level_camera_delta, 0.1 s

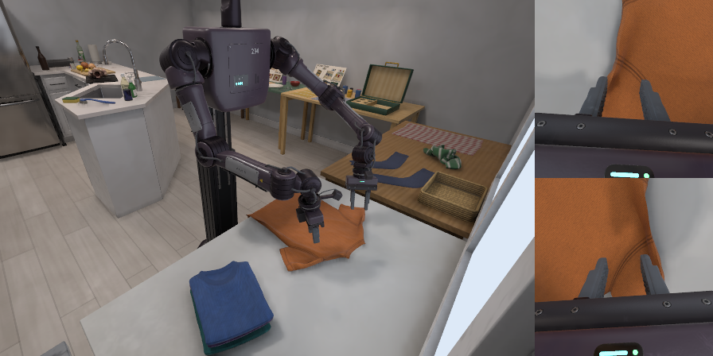R 170 606 657, 20 98 1, 16 -3 -99, 40. L 378 615 831, 2 95 -31, -99 7 15, 40. Base. Camera 691, 1 51 86, 100 -2 0

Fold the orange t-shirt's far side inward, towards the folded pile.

R492501527501515503500 L496499509494485500500 B500500500
